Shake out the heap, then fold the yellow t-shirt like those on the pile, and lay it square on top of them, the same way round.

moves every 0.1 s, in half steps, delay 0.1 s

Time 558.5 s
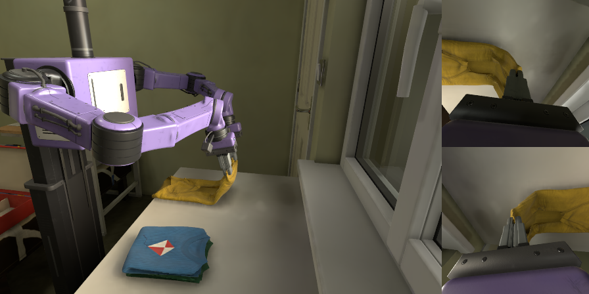C519 R510591453526596509405524520004e452537377 L515591481520596481595477481003e474531569

Re497508498 B486500500
L497498501499500497500 B472500500
R492494502 B458500500
L489492503 B448500500
B441500500
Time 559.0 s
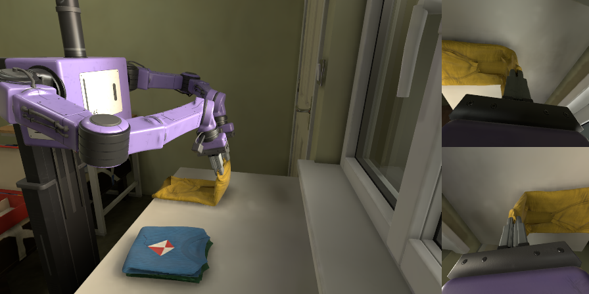C519 R497592455526596509405524520004e435538380 L503592484520596481595476481003e457531573

B440500500
B442500500
B448500500
B457500499
B470500499
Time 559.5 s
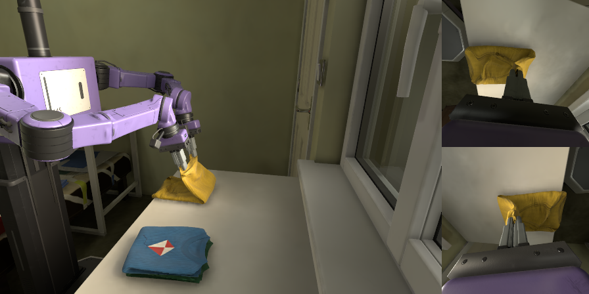C519 R466591462527596509405524520004e407538385 L472591490521596481595475481003e429531579

B485500500
hold
hold
hold
hold
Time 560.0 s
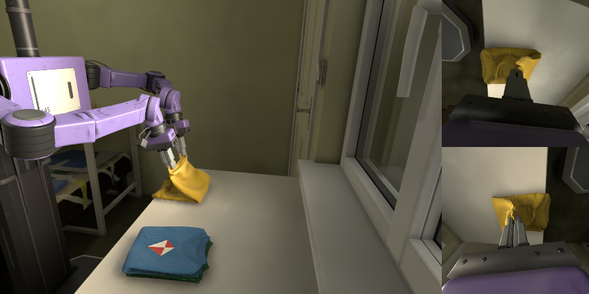C519 R462592463526596509405524520004e403538386 L468592491521596481595476481003e426531580

hold
hold
hold
hold
hold
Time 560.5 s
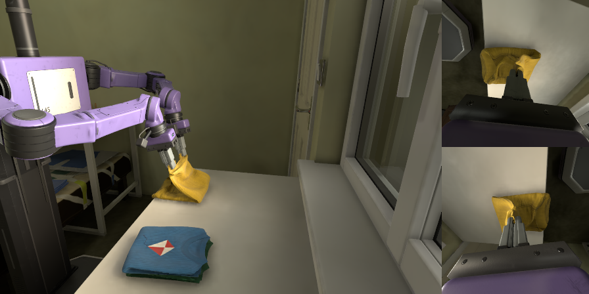C519 R461591463526596509405524520004e403538386 L467591491521596481595476481003e426531580

hold
R492506502499500495500 L490506501499500495500
R484516504496500488500 L484516504498500487500
R471528506493500480500 L470528508497500477500
R460538509491500472500 L461538511497500470500
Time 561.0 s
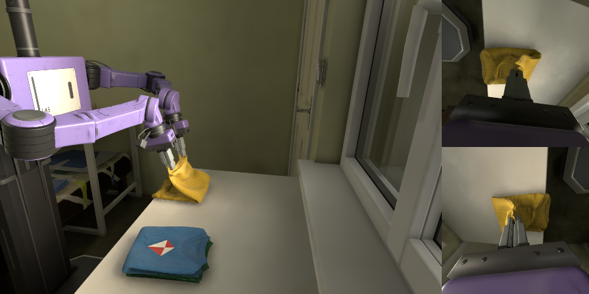C519 R460593463529595508406527520004e402539385 L466593492524595481594472481003e424531582

R457544509490500466500e485530491 L456544511496500467500
R456548511491500464500e484536495 L456548511495498465500
R459552510489502463500e486540501 L458550508495498465500
R462552510489502463500e488542509 L461552507495498462500
R464554509489502461500 L465554507494498459500
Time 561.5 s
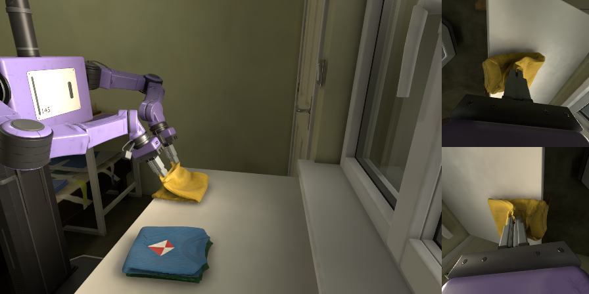C519 R452602465550586502415549517004e399545384 L458602494545587479585451483003e419537586

R469552509489502461500 L468552507495498457500
R474546508490502466500 L474546505497498463500
R481536505491502472500 L480536502497498470500
R489524503 L488522500
L496512500499500490500
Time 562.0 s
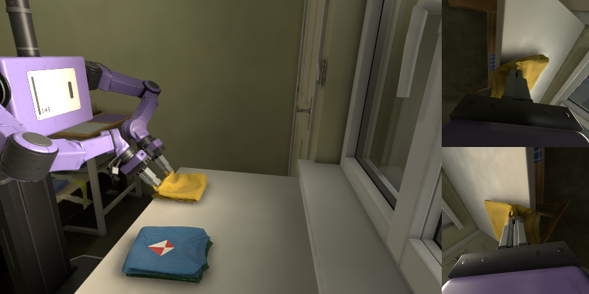C519 R447611466569572495429569515004e398553388 L452611495565572478571431485003e415545587

hold
hold
hold
hold
R495502501499500497500 L497502501499500497500e495508501
R489506503500500493500 L493506500499500495500e491514504
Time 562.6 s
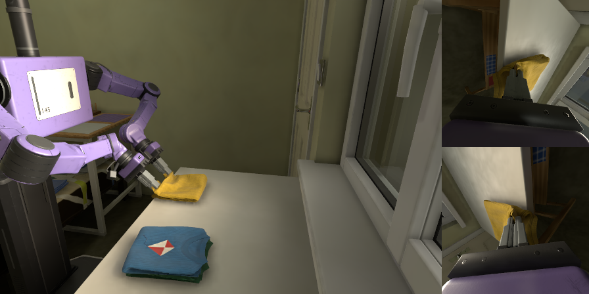C519 R446612466571571494430571514004e398553388 L452612495567570477569429486003e415546586

R485510502499500490500 L490508501498500492500
R485510502499500490500 L489510503498500492500
L492508502498500492500
R493504503
hold
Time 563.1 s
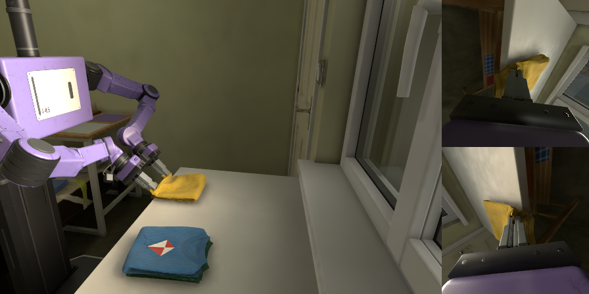C519 R444614467574567494434574514004e397555389 L450614495571567477566426486003e414548587

L500500500500500500500
hold
hold
hold
R500500500500500500514 L500498500500500500515
hold
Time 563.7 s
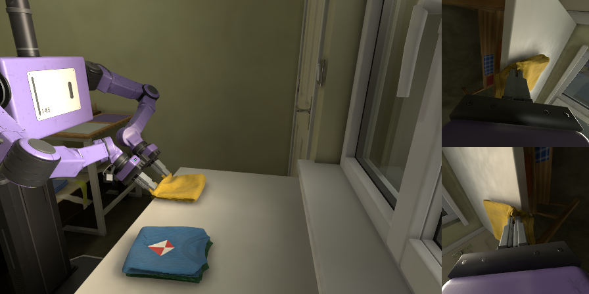C519 R444614467574567494434574514015e397555389 L450614495571567477566426486018e414548587

hold
L500500500
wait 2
R498498499
R493494500499500497500 L495496501499500497500
R486490501499500495500 L487490502499500495500
R475484503496500491500 L475484503498500492500e507488500
R465480507497500486500 L465480505497500489500e536458482
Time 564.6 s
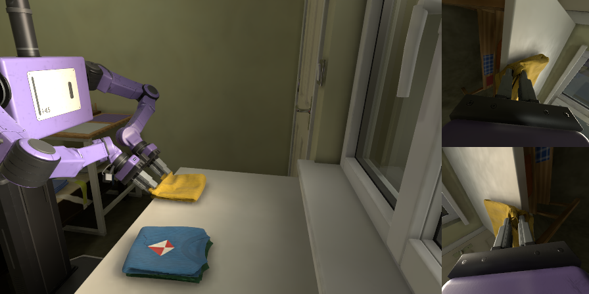C519 R442613467575566494435575513018e397556389 L449613495572566476564425487018e413548587

R460480509498500485500 L456480507498500485500e562436463
R459484510498500485500 L456484511498500485500e570430446
R465488507497500486500 L460488513498500485500e557446448
R471492506497500489500 L469492512498498487500e542466457
R482496503498500492500 L479496508e525484470
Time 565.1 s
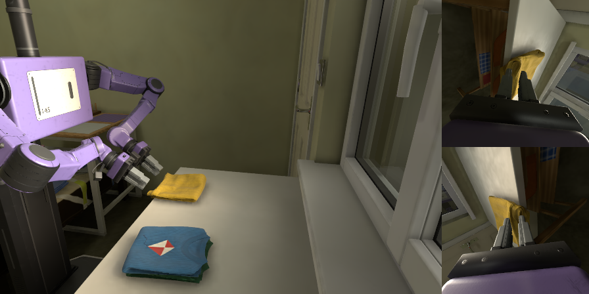C519 R435610469581558493443581512018e394560391 L441610497577558475557419488018e424537579

hold
hold
hold
L500500500
hold
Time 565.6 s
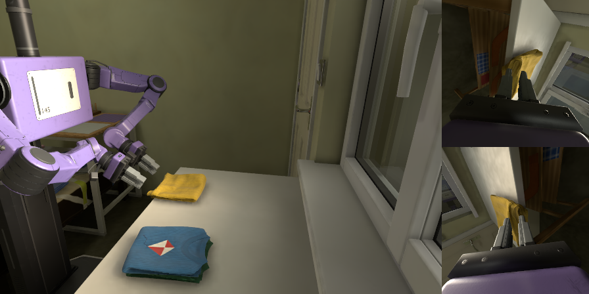C519 R433610469583556492445583511018e394561391 L439609498579556475555417489018e426537577

R500500500500500500540 L500500500500500500540
R502506501499500497540 L501506498499500497540e509498489
R502516501499500495540e506500510 L504516498499500495540e516498473
R507526500498500492532e515494518 L510526494499500490540e525496454
R513534498498500487500e522486525 L516532493498500487532e530500441
R520534498497500486500e525484529 L521534492497500486500e528502438
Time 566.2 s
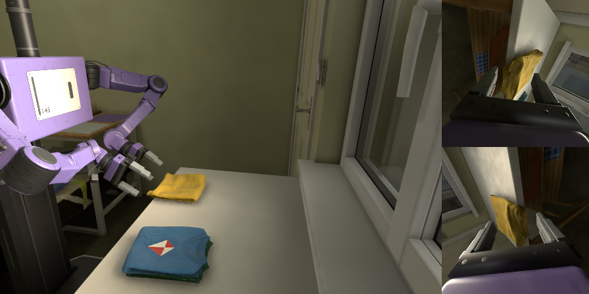C519 R434612469584553492448585510090e396561393 L440612497581553475552415489090e429537571

R525532497498500485500e523484528 L527530490497500486500e523502442
R531526495497500486500e525478529 L533524492497500486500e519500449
R536520494498500487500e529470529 L538520490498500487500e518496455
R543514491499500490500e533460527 L543514491499500490500e518486455
R546506490500500493500e534454525 L545508492500500493500e518476455
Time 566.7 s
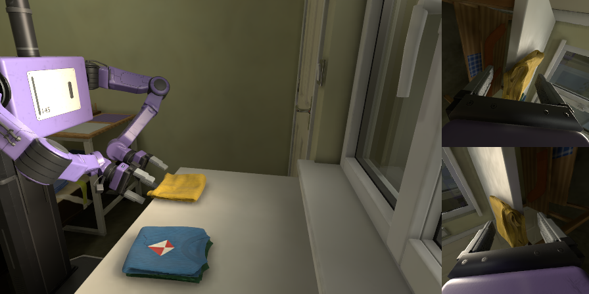C519 R440618468589544491456589509090e401556399 L446618495586545474544411491090e433536561

R540502491e529456522 L540502491e517470459
R533500492498500499500e525462517 L532498493499500497500e513472466
R519498495e516474512 L519498495e509480477
hold
hold
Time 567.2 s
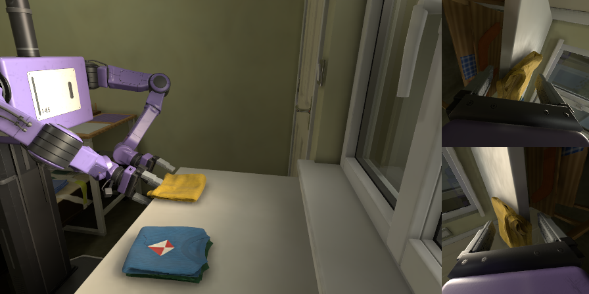C519 R446618467590542491459591508090e405550402 L453618494587542474542409492090e436532555

hold
hold
R504496500 L503496499
R507492500 L505492499e504484489
R507484500 L504484498e508472484
R503478499 L501478498e508468484
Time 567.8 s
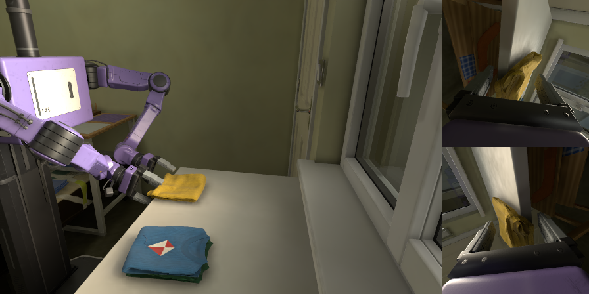C519 R447618467590542491458591508090e406548402 L454617494587542473541409492090e436530553

R498474499 L497474501e506466485
R496472500 L495472501e505466487
R496470500 L495470501e504466489
R497472501 L497472501e504466486
R500474500 L500476500e504470486
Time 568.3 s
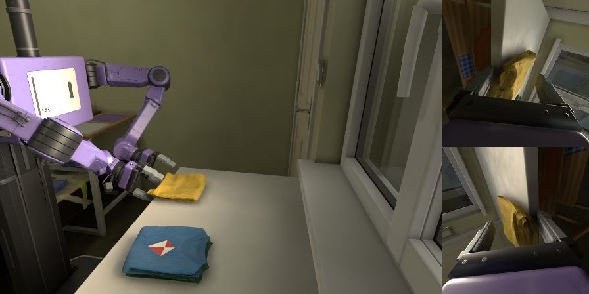C519 R447612467590543491458590508090e406546400 L453612494587542473542409492090e437523551

R503480499 L503480499e503468483
Le503478488
hold
R500498500 L500498500
L500498500
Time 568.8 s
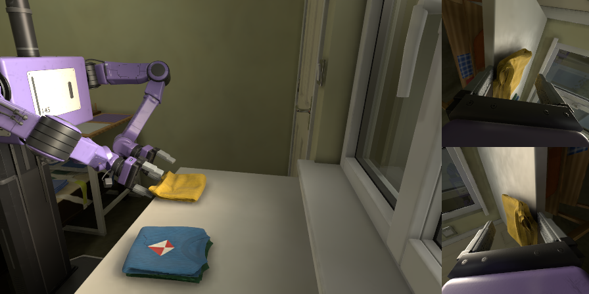C519 R447609467590542491458590508090e406544399 L453609494587542473542409492090e438519548

hold
hold
R496508500500500500460 L496508500500500500460
R492518502500500500460 L492518502500500500460e503512483
R487526502500500500460 L487526502500500500460e503516476
R486528503500500500460 L486528503500500500460e501520470
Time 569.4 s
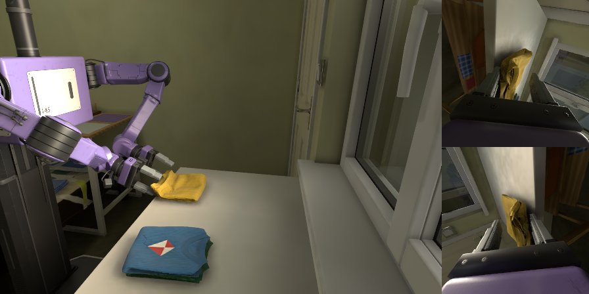C519 R447611467590542491458590508050e406546400 L452611494587542474542409492049e438521547

R486528503500500500460 L486528501500500500462e501520470
R486528503500500500491 L486528503e501518470
R486528503500500500495 L487526502e500518472
R489524503 L489524503e500514472
L493516500
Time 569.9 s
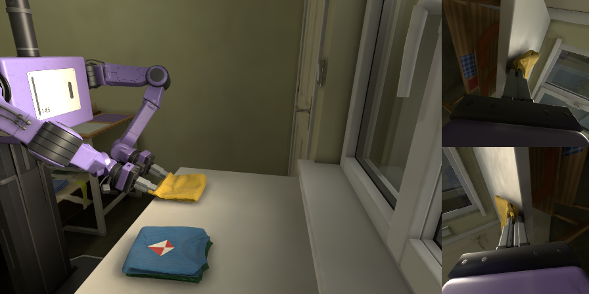C519 R444616467590542491458591508005e405550402 L450616495587542474542409492004e438525541

hold
hold
hold
hold
R490502501 L492500502
R485500502 L484500504
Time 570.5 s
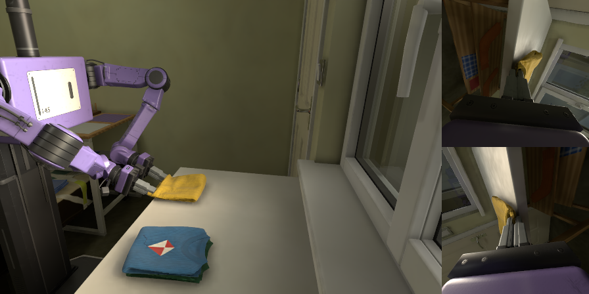C519 R443618467590542490459591508005e405550402 L449618495587542474541409492004e438525540

R476500505 L478500506
R475500506 L475498506
R474500505 L474498505
R476500505 L476500505
R482500503 L482500503
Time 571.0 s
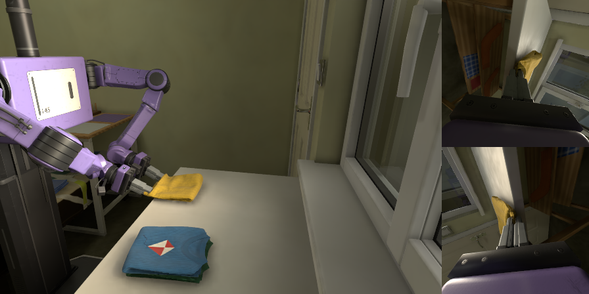C519 R439618468590542491458591508005e404553402 L445617496587542474542409492004e438528541

hold
hold
hold
hold
L501494498500500500540
L504488498499500497540
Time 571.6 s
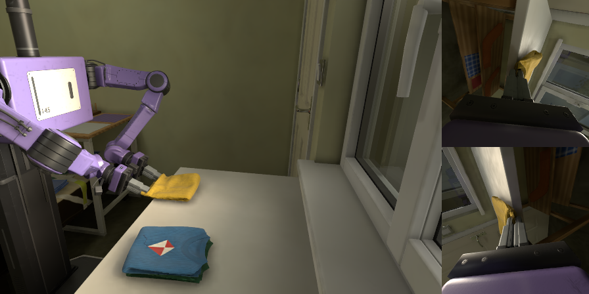C519 R437618469590542490458591508005e403554402 L443617496587542474542409492004e438529542

L504486498500500496540
L502492497499500495540
L500504496499500495538
L498518496499500495500e497524482
L495528497499500495500e498526473
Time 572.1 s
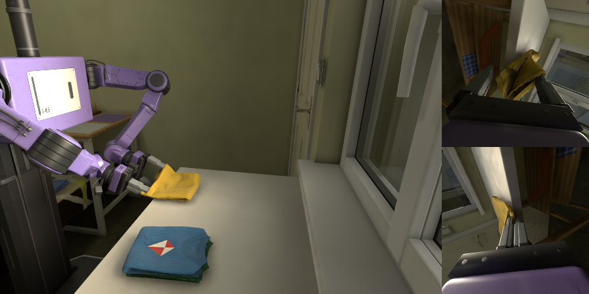C519 R437618469590542491458591508005e403554402 L444616495588540473539408492090e438529542

L494532499e496528472
L496524500e496520479
hold
hold
hold
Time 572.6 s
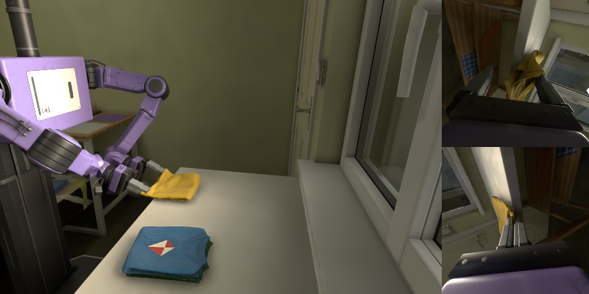C519 R437618469590542491458591508005e403553402 L443621495589538473537407493090e437534538

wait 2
L493502500
L485504502
L479504504
L476500505
L476498505
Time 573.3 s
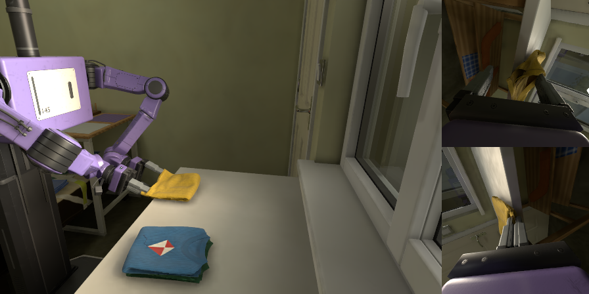C519 R437618469590542491458591508005e403553402 L441621495589538473537407493090e437536538

L476496505
hold
hold
hold
L497500501
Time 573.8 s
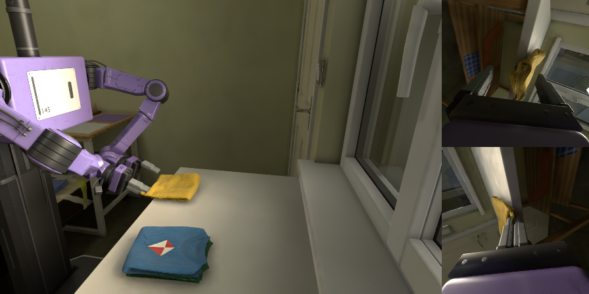C519 R437618469590542491459591508005e403553402 L437621496589538473537407493090e436538540

hold
hold
L500500500
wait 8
L505498499
L514498497
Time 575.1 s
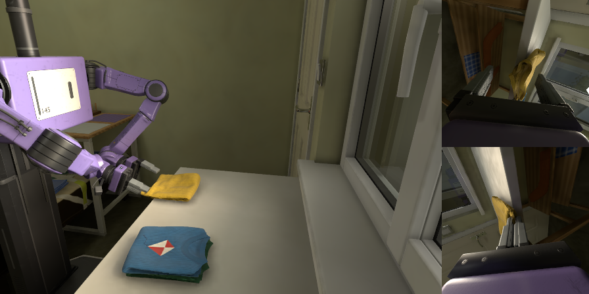C519 R437618469590542491458591508005e403553402 L437621496589538473537407493090e436538540

L525496494
L533494492
L537494489
L541496490
L544496489
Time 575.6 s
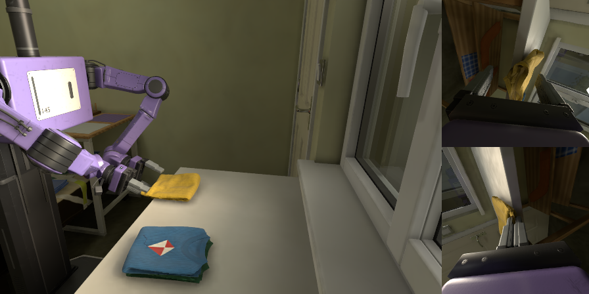C519 R437618469590542490459591508005e403553402 L443620495589538473537407492090e437533537

L546496490
L537496492
L526492495
L514480497501500503500
L507468500
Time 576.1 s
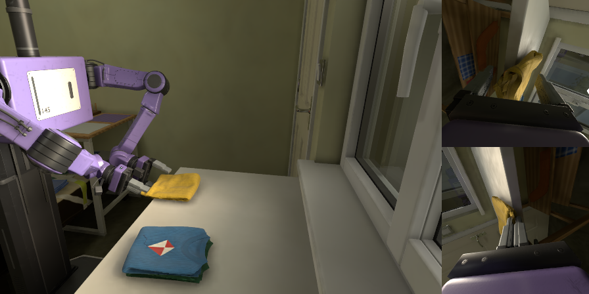C519 R437618469590542491458591508005e403553402 L450619493589538473537408492090e438527535

L503460499501500505500
L500460500501500505500
L498464499501500505500
L497472501501500505500
hold
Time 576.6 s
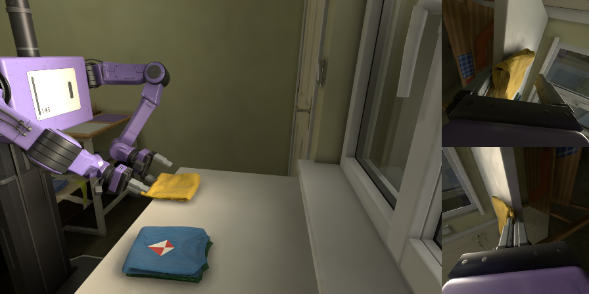C519 R437618469590542490459591508005e403553402 L450612493587541473541409492090e438518536

hold
L500496500
hold
hold
hold
L496508500500500500460
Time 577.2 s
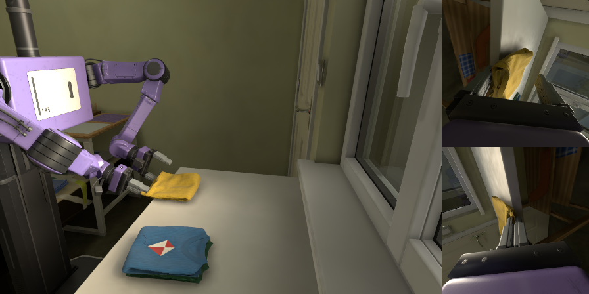C519 R437618469590542491458591508005e403553402 L450610493587542474542409491090e438517536

L493518500500500500460
L487526502500500500460
L486528503500500500460
L486528503500500500460
L486528503500500500492
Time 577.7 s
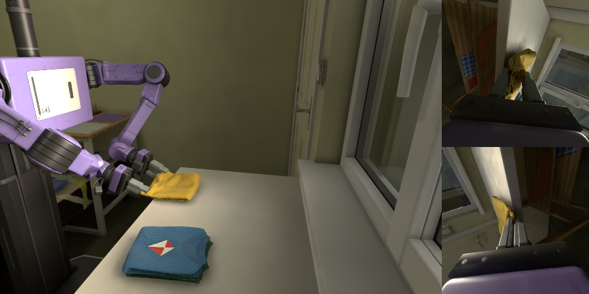C519 R437618469590542491458591508005e403553402 L448614493587542474542409491007e438522536

L487526502500500500495
L489524503
L492516502
hold
hold
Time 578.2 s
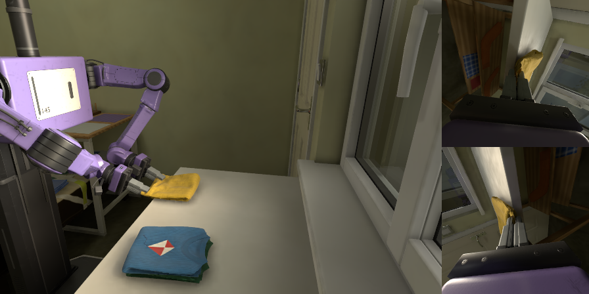C519 R437618469590542491458591508005e403553402 L446619494587542473541409491007e438527535

hold
hold
Le501504514
Le500516539
Le497528563
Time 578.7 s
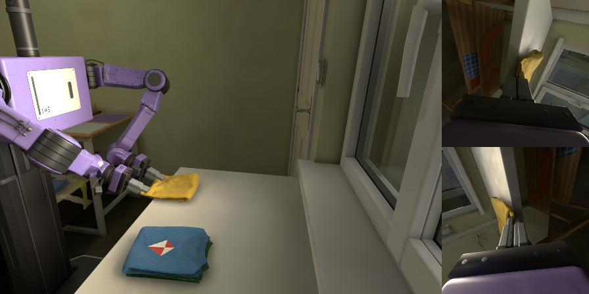C519 R437618469590542491458591508005e403553402 L446619494587542474541409491007e438528537

Le495530574
R502494501 L500496500e494522564
R503484499501500505500 L503486499500502507500e499486530
R508468498503500511500 L505470499502500513500e506442501
R514450497505500519500 L514450497504500521500
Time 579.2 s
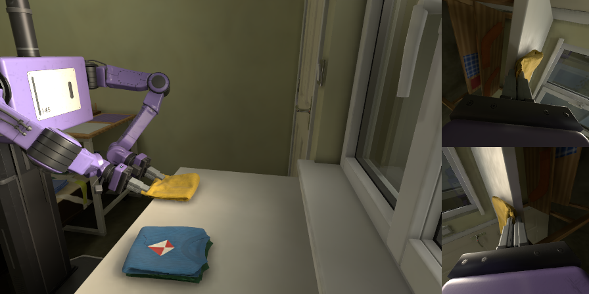C519 R437617469590543491457590509005e403553402 L446618494586543473543410491007e437531547

R519436495505500526500 L518436497507500527500
R524428495506500534500e512430456 L524430495508500533500
R526426495506500536500 L525430497509500536500
R532426493508500537500 L527432493508500537500e463360527
R535428493510500538500 L530434492509500540500e454374538
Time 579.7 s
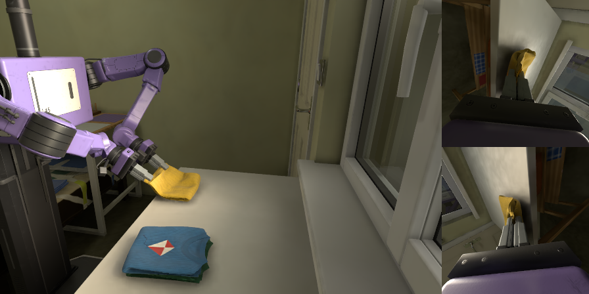C519 R442603467578562492439578512005e406539393 L451604493575562476561422487007e435501548

R537432492509500540500 L533438492509500540500e449384535
R542434492509500543500 L536440491508500542500e443388522
R546436493509500543500 L539442489507500544500e439392496
R547440491510500541500 L542444488507500544500e436396471
R547446491510500538500 L540450487508500542500e434402442
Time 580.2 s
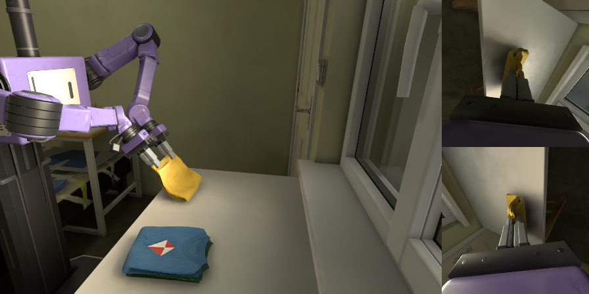C519 R451590466557582496419557516005e405526387 L459593492554582481580443483007e424479551

R546452490509500536500 L538454488507500539500e435414417
R543456491508500533500 L540458487506500534500e452442432
R540462491508500533500 L541460485503500530500e480478474
R539466493508500530500 L540466484501500529500e512516531
R538470495507500527500 L533472487503502530500
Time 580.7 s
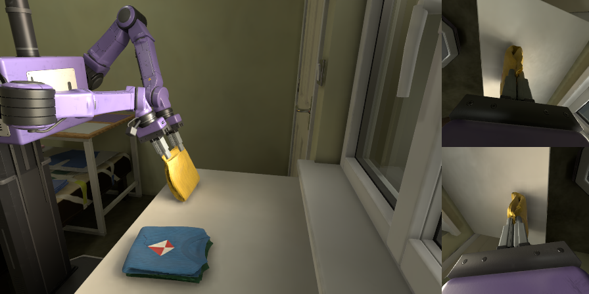C519 R459581464536593501408535519005e406522387 L467585490534593486591463482007e417469542

R534476494506500525500 L525478494504502528500
R523484497503500518500 L515486498502502520500
hold
hold
L498498499501500503500
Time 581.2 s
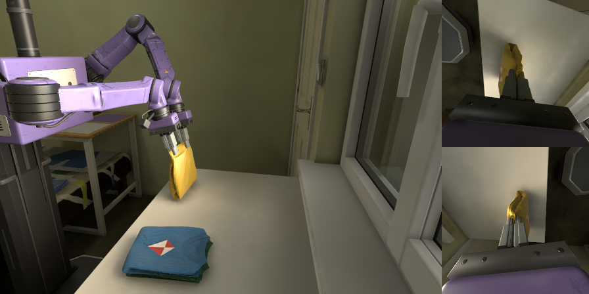C519 R464578463525597503405524520005e407521389 L470582489522597486595475480007e421475550

R500498500
hold
hold
hold
hold
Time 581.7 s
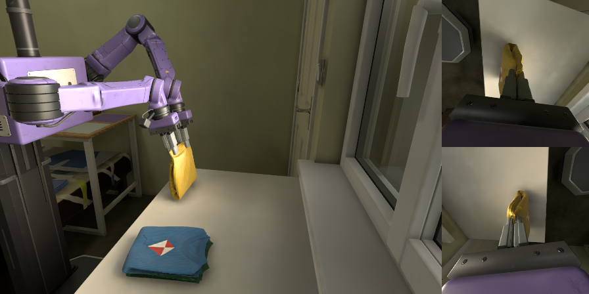C519 R464578463525597503405524520005e407521389 L470582489522597487595476480007e421475550

hold
hold
hold
hold
hold
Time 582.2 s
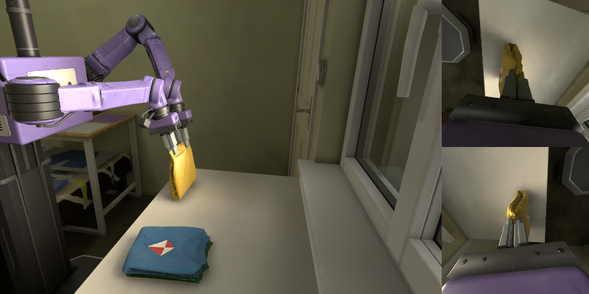C519 R464578463525597503405524520005e407521389 L470582489522597487595476480007e421475550

hold
hold
hold
hold
hold
